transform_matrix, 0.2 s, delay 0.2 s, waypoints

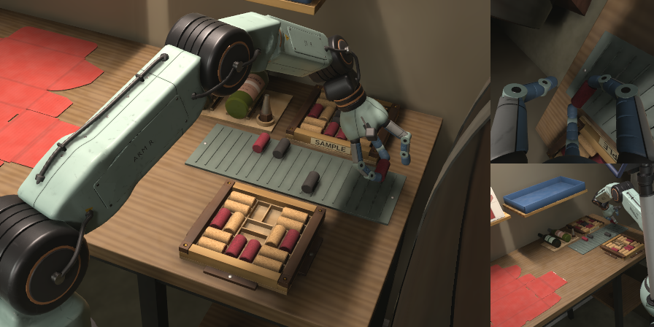R 567 -441 70, -6 -58 -81, 15 80 -58, 55, tips 0 -35 146, 31 18 147, -31 18 147. Base. Camera -543 -395 915, 76 17 -62, 24 -97 3
matrix: -0.987 0.153 -0.055 0.567 0.157 0.799 -0.581 -0.441 -0.045 -0.582 -0.812 0.070; gripper: 0.055; thumb: 0.000 -0.035 0.146; index: 0.031 0.018 0.147; middle: -0.031 0.018 0.147
base: 0.000 0.000 0.000

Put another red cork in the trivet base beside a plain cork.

matrix: -0.986 0.163 -0.026 0.538 0.151 0.826 -0.543 -0.408 -0.067 -0.539 -0.839 0.074; gripper: 0.053; index: 0.028 0.019 0.147; middle: -0.030 0.017 0.146
base: 0.000 0.001 0.000
